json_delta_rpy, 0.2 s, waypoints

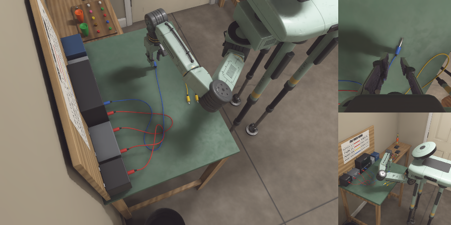R 580 -103 75, 1 -2 -100, -98 -20 -1, 30. Base. Camera 858 616 1105, -21 -39 -90, -93 37 6

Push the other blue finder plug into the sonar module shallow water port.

{"arm": {"position": {"x": -7.5, "y": -4.4, "z": -13.6}, "rotation": {"roll": 1.3, "pitch": 0.6, "yaw": -14.0}}, "base": {"forward": -0.6, "left": 0.2, "turn_left": 0.0}}
